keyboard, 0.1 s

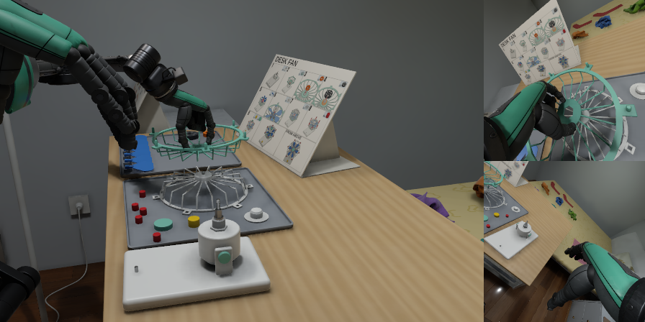R -169 121 387, 0 100 0, 92 0 39, 96, tips 15 -12 123, 21 106 124, 4 106 125, -13 107 122, -28 104 102. L -105 315 983, 8 100 -5, -72 3 -69, 32, tips 15 -15 124, 16 -79 125, 6 -45 63, -10 -42 56, -22 -42 51. Base. Camera 442, 0 34 94, 100 1 0

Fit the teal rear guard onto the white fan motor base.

L> d3 r4 s18 x15
